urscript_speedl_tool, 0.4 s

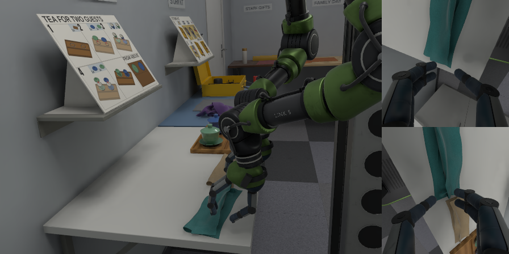R 111 445 911, -44 88 19, -81 -48 35, 34, tips 0 -26 145, 12 25 146, -12 25 146. L 51 445 720, -47 88 9, 86 48 -17, 34, tips 0 26 145, 12 -25 147, -12 -25 147. Base. Camera 511, -2 29 96, 100 7 0

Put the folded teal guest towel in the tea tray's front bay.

speedl(in_tool([0.008, 0.044, 0.013, 0.19, -0.29, 0.59]), a=5) # right
rq_move(183) # right
set_thumb([0.000, 0.000, 0.000]) # right
set_index([0.000, 0.000, 0.000]) # right
set_middle([0.000, 0.000, 0.000]) # right
speedl(in_tool([0.001, -0.043, 0.014, -0.20, -0.29, -0.61]), a=5) # left
rq_move(183) # left
set_thumb([0.000, 0.000, 0.000]) # left
set_index([0.000, 0.000, 0.000]) # left
set_middle([0.000, 0.000, 0.000]) # left
set_base([0.000, 0.000, 0.000])
